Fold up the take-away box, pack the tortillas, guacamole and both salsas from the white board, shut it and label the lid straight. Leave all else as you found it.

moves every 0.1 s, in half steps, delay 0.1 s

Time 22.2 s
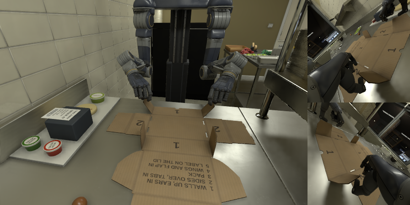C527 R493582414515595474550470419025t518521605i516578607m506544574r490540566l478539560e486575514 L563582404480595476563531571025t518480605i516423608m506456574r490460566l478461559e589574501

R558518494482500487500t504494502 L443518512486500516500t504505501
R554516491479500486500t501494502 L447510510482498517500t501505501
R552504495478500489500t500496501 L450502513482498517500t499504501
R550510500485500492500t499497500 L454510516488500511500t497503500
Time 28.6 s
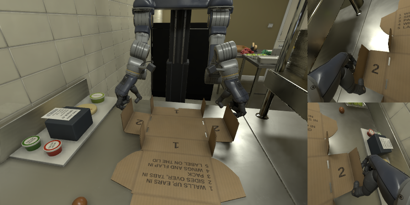C527 R477583400516598513423520439028t516516607i517573607m506544574r490540566l478539560e479566477 L572583386488598517443479580027t516484607i517427607m506456574r490460566l478461559e583568463

R519510501499494498500i500502501 L483508507500508500500i500498501
R512506501500496500500i500502501 L489504506i500497500
Ri500502501 Li500498500
Ri500502500 Li500498500
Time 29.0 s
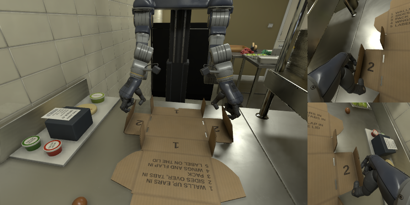C527 R479585400516598513425521437029t516516607i516576607m506544574r490540566l478539560e480566478 L570584387489598518446479582029t516484607i516424607m506456574r490460566l478461559e583569464

R496496502500498500500i500502500 L503498501
R484490504497492504500 L516492500497506499500
R469484510494486506500 L533484498492514498500
R451488515491480509500 L551488498488520495500
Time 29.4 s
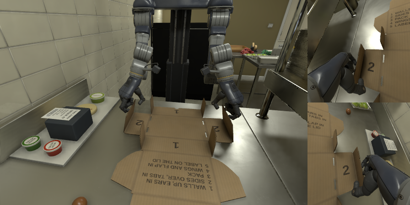C527 R477583400514598513428518434030t516516607i516578608m506544574r490540566l478539560e479567480 L572583387490598516449481584030t516484607i516422608m506456574r490460566l478461559e584569465

R440494516488476511500 L559490496485526492500t500503504i499496505
R447494508488472507500 L537472489486532494500t500508511i499486517
R457490496488466504500 L508448480486540496500t500516516i500478516
R454490486487458500500 L481436476486556499500t497523512i501478508
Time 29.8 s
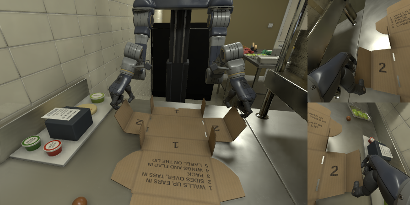C527 R465582401506600506442509419030t516516607i516578608m506544574r490540566l478539560e476569487 L581578384497600508468492594040t516489615i515411621m506456575r490460566l478461559e588570467

R450496486486452499500 L460438481487570498500t501519505i501488500
R455510492487450498500 L442454493490578498500t501512500
R463524499491452496500 L430472505496582500500t501505499
R474528502494462494500 L423486514498582501500
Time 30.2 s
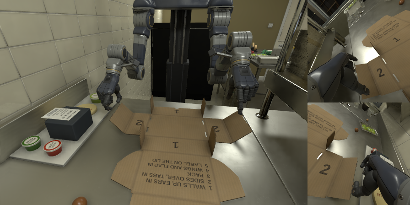C527 R455583398507600500474501403030t516516607i516578608m506544574r490540566l478539560e472570490 L571567380500600500522500598071t516512623i516395624m506456575r490460566l478461559e589567460

R486526503497474495500 L418494517500582500500t499500500
R495514503498486496500 L415500516500582500500
R499504503 L412508513501580502500
L407522513501580502500
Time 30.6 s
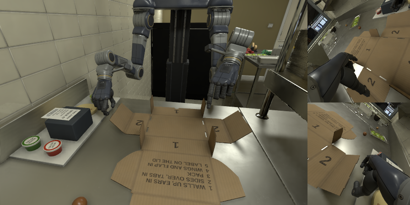C527 R452587398511599499491500400030t516516607i516578608m506544574r490540566l478539560e471570490 L553566383500600500575500566072t515512623i516395623m506456575r490460566l478461559e588564453

L406536514500578500500
L407554513500572500500
L414568510501562502500
L438578506501544502500
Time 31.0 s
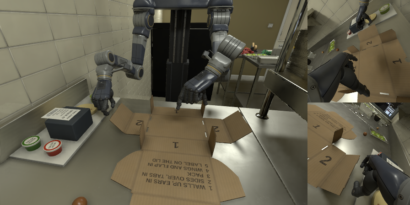C527 R453587398511599499491500400030t516516607i516578608m506544574r490540566l478539560e471570490 L532576385501600500599499515072t515512623i516395623m506456575r490460566l478461559e584559447

L462584505498528501500
L482578505498514501500
L496564505
L502548504
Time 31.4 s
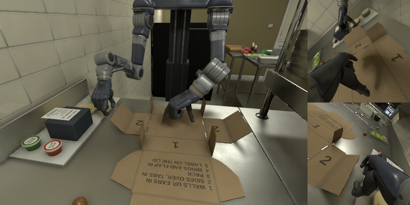C527 R452587398511599499491500400030t516516607i516578608m506544574r490540566l478539560e471570490 L524593385500600500600500496072t515512623i516395623m506456575r490460566l478461559e582559448

L504532503
L504520503i499500500
hold
hold
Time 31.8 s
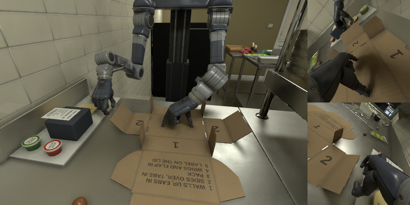C527 R453587399511599499491500400030t516516607i516578608m506544574r490540566l478539560e471570490 L524596385499600499600501496073t515514623i515395623m506456575r490460566l478461559e582560448

Lt500498501
hold
Lt500497501
R501500497
Lt500497501
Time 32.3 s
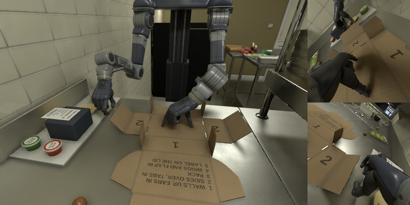C527 R453587398511599499491500400030t516516607i516578608m506544574r490540566l478539560e471570490 L524596385499600499600501496073t515514623i516395624m506456575r490460566l478461559e582560448

Li499501500
Lt500496501i499502500
Li499503501
Li499505501
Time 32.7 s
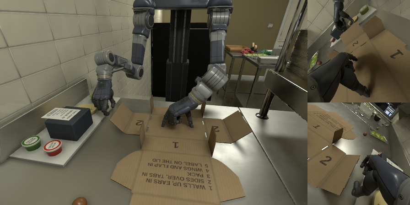C527 R453587398511599499491500400030t516516607i516578608m506544574r490540566l478539560e471570490 L524596385499600499600501496073t515514622i516395623m506456575r490460566l478461559e582560448

Lt500495502i499507502
Li499508502
Lt500494502i499509502
Li499510503
L505520502t499493502i499511503
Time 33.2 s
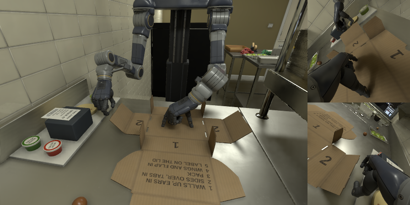C527 R453587398511599499491500400030t516516607i516578608m506544574r490540566l478539560e471570490 L524596385499600499600501496073t515514622i515396624m506456575r490460566l478461559e582560448

Li499513503
Lt499492503
hold
Lt500491503
R502500499 Lt500490503
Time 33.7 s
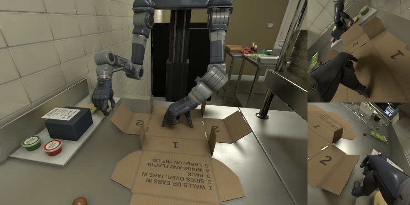C527 R453587398511599499491500400030t516516607i516578608m506544574r490540566l478539560e471570490 L524596385498600499600502496073t515514622i515397624m506456575r490460566l478461559e582560448

hold
Lt500490503
Lt500489503
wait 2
Lt500488504i500512503
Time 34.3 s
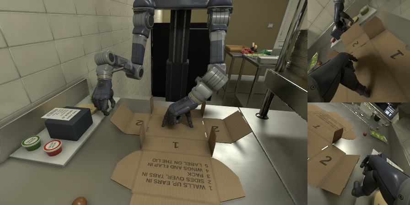C527 R453587398511599499491500400030t516516607i516578608m506544574r490540566l478539560e471570490 L524596385498600499600502496072t515514622i515397624m506456575r490460566l478461559e582560448

hold
hold
hold
Lt499488504
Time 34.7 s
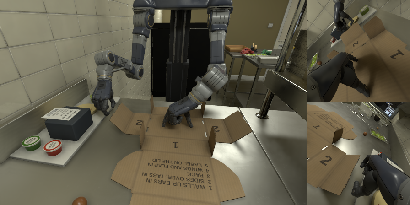C527 R453587398511599499491500400030t516516607i516578608m506544574r490540566l478539560e471570490 L524596385499600499600501496072t515513623i515397625m506456575r490460566l478461559e582560448

hold
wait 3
Lt500487503
hold
hold
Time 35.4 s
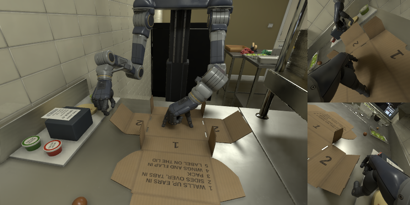C527 R453587398511599499491500400030t516516607i516578608m506544574r490540566l478539560e471570490 L524596385499600499600501496072t515513623i515397624m506456575r490460566l478461559e582560448

hold
hold
Lt500486504
Lt499486504
hold
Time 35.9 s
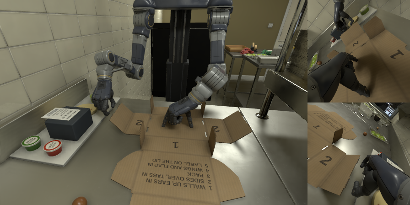C527 R453587398511599499491500400030t516516607i516578608m506544574r490540566l478539560e471570490 L524596385499600499600501496071t515513623i515397624m506456575r490460566l478461559e582560448

hold
hold
Lt499486504
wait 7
R502504499
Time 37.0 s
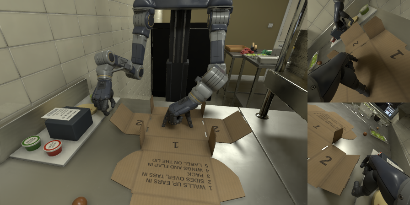C527 R453587398511599499491500400030t516516607i516578608m506544574r490540566l478539560e471570490 L524596385499600499600501496071t515512623i515397624m506456575r490460566l478461559e582560448

R511524499499500494500
R524544498499500485500
R539548497498500474500 Lt499486503
R551544493496500468500
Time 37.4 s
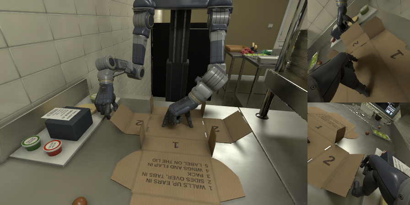C527 R458595398522598498491500400030t516516607i516578608m506544574r490540566l478539560e473571493 L524596385499600499600501496071t515512623i515397624m506456575r490460566l478461559e582560448

R552532491497500470500
R545520492498500476500
R531506495499500485500 Lt500485503
R520496496498500492500
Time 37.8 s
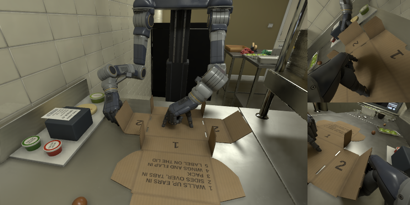C527 R468599396539592497491500400030t516516607i516578608m506544574r490540566l478539560e475572494 L524596385499600499600501496071t515513623i515397624m506456575r490460566l478461559e582560448

R512482498
R509472500
R510466497501500502500 Lt500485504
R516462496501500506500
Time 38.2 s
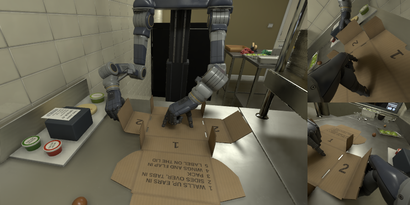C527 R470594396540591496491500400030t516516607i516578608m506544574r490540566l478539560e475571493 L524596385499600499600501496071t515513623i515397624m506456575r490460566l478461559e582560448

R522456495500500509500i500499500
R527456495502500512500
R536458495501498515500
R542462493500498518500
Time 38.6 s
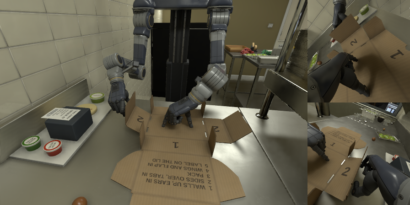C527 R477583395530595497491499400030t516516607i516578608m506544574r490540566l478539560e475571491 L524596385499600499600501496071t515512623i515397625m506456575r490460566l478461559e582560448

R546466493501500520500 Lt499485504
R548472492502500521500
R552480491503498523500e497490477
R548486492504498520500
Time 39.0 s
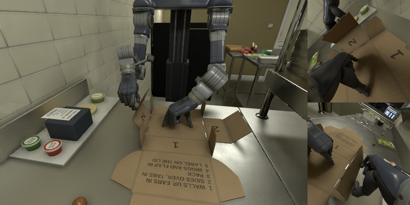C527 R485578394516599498491499400030t516516607i516577607m506544574r490540566l478539560e475569486 L524596385499600499600501496070t515512623i515397624m506456575r490460566l478461559e582560448

R529492496502500512500
hold
hold
R496502500 Lt499486503
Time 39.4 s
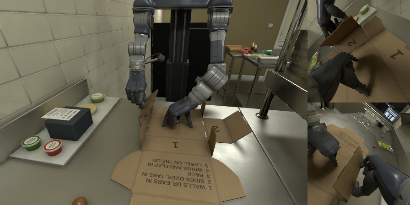C527 R489577393511599498491499400030t516516607i516577607m506544574r490540566l478539560e476568485 L524596385499600499600501496070t515512623i515397624m506456575r490460566l478461559e582559448

R476502506i500501500
R453502514 Lt499487503
R432498521
R425494529501496502500 Li499512502
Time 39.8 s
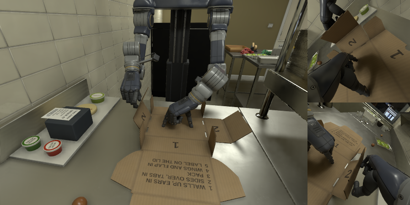C527 R479577396511599498491499400030t516516607i516578607m506544574r490540566l478539560e474569487 L524596385499600499600501496071t515512623i515397624m506456575r490460566l478461559e582559448

R442484549499484503500
R471470568496470505500
R499460578495462507500
R520458580493456508500 Li499512503
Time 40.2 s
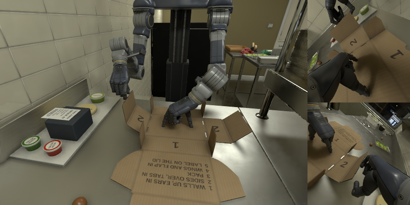C527 R471571410508600497510496401030t516516607i516578607m506544574r490540566l478539560e473571493 L524596385499600499600501496071t515512623i515397624m506456575r490460566l478461559e582559448

R528460574495458507500
R526464566497462506500
R521470557497466506500
R517476545497474504500
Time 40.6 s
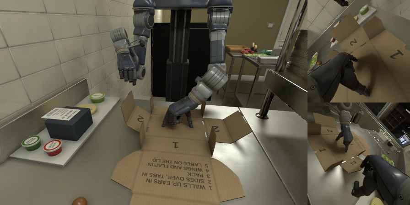C527 R476563424503600494539493408030t516516607i516578607m506544574r490540566l478539560e474572497 L524596385499600499600501496071t515512623i515397624m506456575r490460566l478461559e582559448

R511486526500484500500 Li500512503
R504496507500494500500
hold
Lt500486503
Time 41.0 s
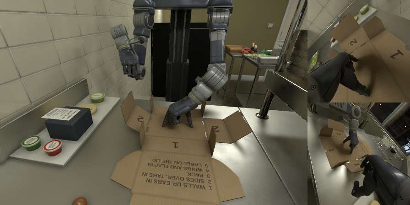C527 R477561428503600493545492411030t516516607i516578607m506544574r490540566l478539560e474572498 L524596385499600499600501496071t515512623i515397625m506456575r490460566l478461559e582559448

hold
hold
hold
Lt500486504
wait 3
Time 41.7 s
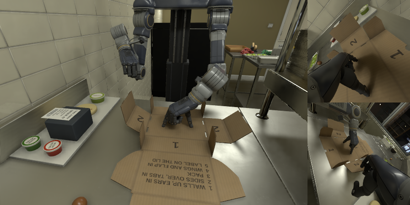C527 R477561428503600493545492411030t516516607i516578607m506544574r490540566l478539560e474572497 L524596385499600499600501496070t515512623i515397625m506456575r490460566l478461559e582559448

Rt501499503i500502505m500500503
Rt502493511i501510513m499502519
Rt500483516i502520516m499523541 Li500511502
Rt496476512i507520511m500547544
Rt499481506i506515504m501558530
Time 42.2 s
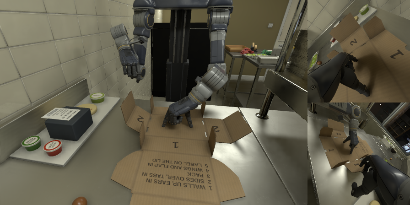C527 R477561428503600493545492411055t517504621i517595623m505553606r490540566l478539560e474572497 L524596385499600499600501496070t515512623i515397624m506456575r490460566l478461559e582559448

Ri505504501m501538510
Rt501496499i502503499m501521501 Li500512503
hold
Rt499498499i501502499
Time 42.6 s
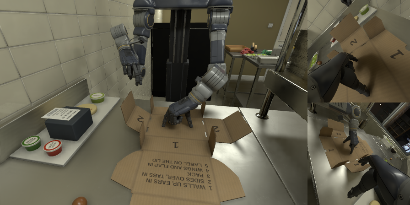C527 R477561428503600493545492411096t516489623i523605624m506605625r490540566l478539560e474572497 L524596385499600499600501496070t515512623i515397624m506456575r490460566l478461559e582559448

hold
hold
R512502498500490500500t500515502i500487502m500491500
R522506495499478503500t500518502i500483502m500488500
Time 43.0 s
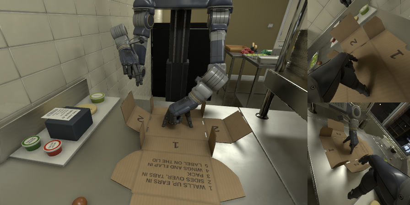C527 R478561428503600493548492412096t515490623i524603624m506604625r490540566l478539560e474572497 L524596385499600499600501496070t515512623i515397624m506456575r490460566l478461559e582559448

R524508494499474503500t500516501i500485501m500488500
R524508494498474501500t500512500i500489500m500488500 Lt500487503
R526508493498472501500t500513500i500489500m500488500 Lt499487503
R527508495498472501500t500515500i500489500m500488500
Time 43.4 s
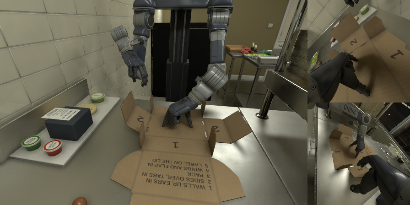C527 R484563426503600493565492424060t515510624i524584626m506588625r490540566l478539560e473571496 L524596385499600499600501496070t515512623i515397624m506456575r490460566l478461559e582559448

R527508495498474501500t500512500i500489500m500488500
R526508493496474502500t500510500i500488500m500488500 Lt499487503
R526510493496472502500t500507500i500494500m500488500
R526514493498472501500t500502500i500494500m500495500
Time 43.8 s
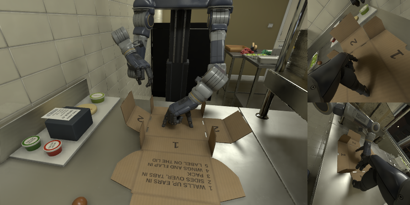C527 R489565425503600492579492439032t515524625i524570626m506573625r490540566l478539560e473571494 L524596385499600499600501496071t515512623i515397624m506456575r490460566l478461559e582559448

R527520495498472501500t500502500m500495500
R527524495499474503500t500502499i500496499m500499499
R524528494499476503500t500509498i499495499m500496499r500500498l501500498
R520532496498478501500t500501500i499500500m500498500r500499500l501500500
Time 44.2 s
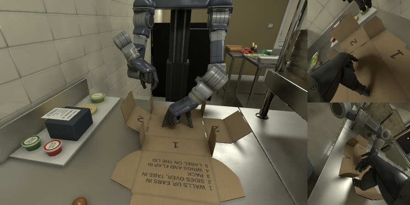C527 R495570424504600491590493457024t515528624i524566625m506569625r490540566l479539559e473571493 L524596385499600499600501496071t515512623i515397624m506456575r490460566l478461559e582559448

R514536497498484501500r500500501
R510536497498490501500i500502500r500500501
R506534499500494500500
R504530500 Li499512502
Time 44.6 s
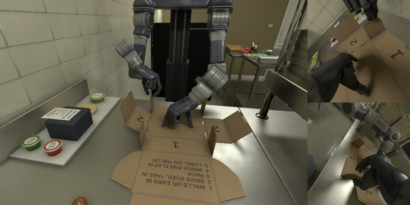C527 R498579424504600491594493466025t515527624i523567625m506567625r490540566l479539560e474572495 L524596385499600499600501496071t515512623i515397624m506456575r490460566l478461559e582559448

R502526499
R500524500
R500522500 Lt499487503
R500518500
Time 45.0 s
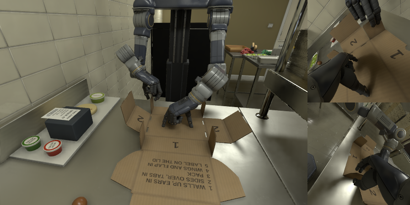C527 R498583424504600491594493466025t515527624i523567625m506567625r490540566l479539560e476572498 L524596385499600499600501496071t515512623i515397624m506456575r490460566l478461559e582559448

R500514500 Li500512503
R500512500t500505500i500497500m500496500
hold
Rt500505500i500496500m500495500 Lt500488503
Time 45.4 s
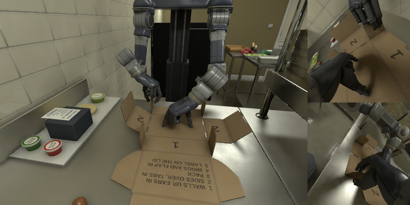C527 R498586424504600491594493465019t515530624i523565625m506564625r490540566l479539560e476573500 L524596385499600499600501496071t515512623i515397624m506456575r490460566l478461559e582559448

Rt500505500i500496500m500495500
Rt500504500i500496500m500495500 Lt500489503
Rt500504500i500496500m500495500
Rt500504500i500496500m500495500 Lt499489503
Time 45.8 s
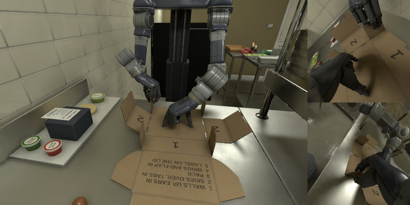C527 R498586424504600491594493465009t515535624i523560625m506558625r490540566l479539560e476573500 L524596385499600499600501496071t515513623i515397624m506456575r490460566l478461559e582559448

Rt500504500i500496500m500495500
Rt500505500i500496500m500495500
Rt499500500i500496500m500499500
Ri500496500m500500499
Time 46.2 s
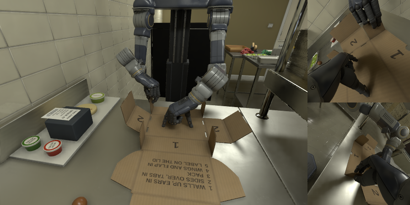C527 R498586424504600491594493465003t515537625i523555625m506555626r490540566l479539560e476573500 L524596385499600499600501496071t515513623i515397624m506456575r490460566l478461559e582559448

Rt500500499i500495500
Rt501507498i500499499m500496498
Rt501515495i499497498m500493497r500500497l500500498
Rt502521493i498494497m499490496
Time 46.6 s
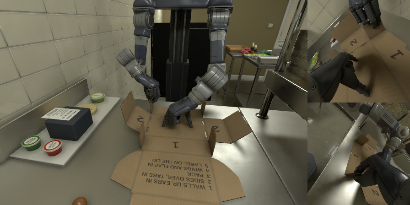C527 R498586424504600491594493465000t515539624i523552625m507555625r490540566l479539559e476573500 L524596385499600499600501496071t515513623i515397625m506456575r490460566l478461559e582559448

Rt502521492i498493497m499489495r500500497l500500497
R501500497t502519493r500500497
R500494491m499488494r500500497l501501498
R499488485498500501500i499493497r500500497l501501498
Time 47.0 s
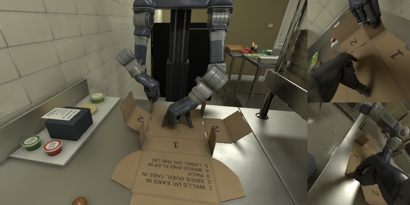C527 R498585423504600491594493466000t515540624i523552625m507555625r490540562l479540556e476573499 L524596385499600499600501496071t515513623i515397624m506456575r490460566l478461559e582559448

R497486477r500500497l500501498
R496484471496500502500 Lt499488503
R495482462r500501497l500500498
R496482454496500500500 Lt500489503i502511503
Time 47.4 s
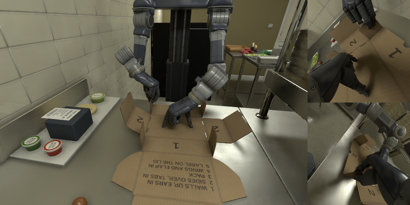C527 R497583417503599490594494466000t515540624i523552624m507555626r490540559l479541554e473571493 L524596384499600499600501497069t514511623i513398624m506456575r490460566l478461559e582559448

R494486451i499494497m498487493l500501498 Li503511503
R494494451494502501500 Li504511503
R494504451494502501500i499495498r500501499l500501498 Lt502491502i505510503
R495512453494502501500
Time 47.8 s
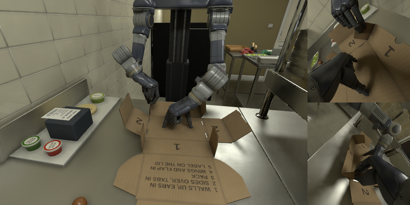C527 R496581408503599488594493466000t515540624i524551624m507556626r490541557l478542552e470568486 L524596384499600498600501497068t513510623i513399625m506456575r490460566l478461559e582559448

R497520456 Lt503492502i505510503
R498524462496500502500i498496498m498486492r499501499 Lt503492502i505510502
R497524470496500502500 Lt503492502i505510502
R498524479t505518493r499501499 Lt503493502i505509502
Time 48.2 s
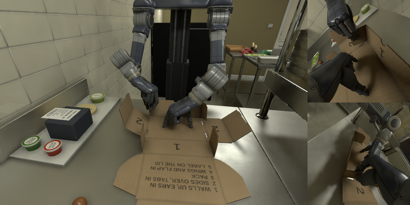C527 R495585399502599485594493466000t512541624i523551624m507556626r490542556l478542551e469566482 L524596384499600498600501497069t514511623i514399625m506456575r490460566l478461559e582559448

R501518488 Lt503493502i505510503
R501510497498500501500t505514495i500497499m498489494 Lt503493502i505510503
Rt502505499i500499500m499496499 Lt504493502
Rt500499500i500501500m500501500
